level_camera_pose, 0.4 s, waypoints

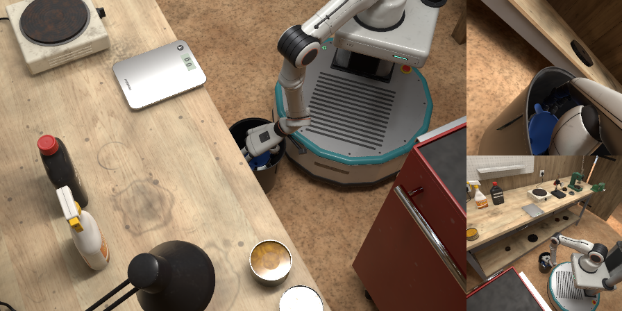R 89 1960 1122, -5 99 14, -95 0 -30, 93, tips 22 10 177, 34 120 179, 9 129 178, -14 61 79, -31 59 73. Camera 2148, -1 86 50, 100 1 0
R522990531495599514405500470093t500500500i500500500m500500500r500500500l500500500

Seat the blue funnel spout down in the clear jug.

R522992531494599515405499470079t500513500i500499500m500489499l501500500
